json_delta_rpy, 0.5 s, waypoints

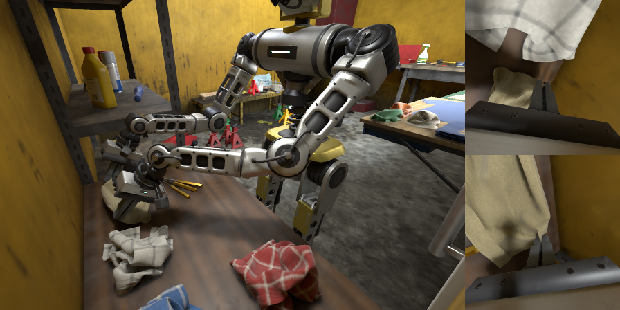R 622 -228 868, 58 -1 -81, 81 3 58, 3. L 616 -24 868, 63 -22 -75, 78 11 62, 3. Base. Camera 590 516 1269, -46 -76 -46, -85 52 -2

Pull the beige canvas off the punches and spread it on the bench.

{"right": {"position": {"x": 37.9, "y": 1.3, "z": -15.7}, "rotation": {"roll": 0.2, "pitch": -2.3, "yaw": -0.1}, "grip": 0.01}, "left": {"position": {"x": 38.6, "y": 0.2, "z": -15.6}, "rotation": {"roll": -0.9, "pitch": -3.1, "yaw": 0.0}, "grip": 0.01}, "base": {"forward": 0.1, "left": 0.1, "turn_left": 0.0}}
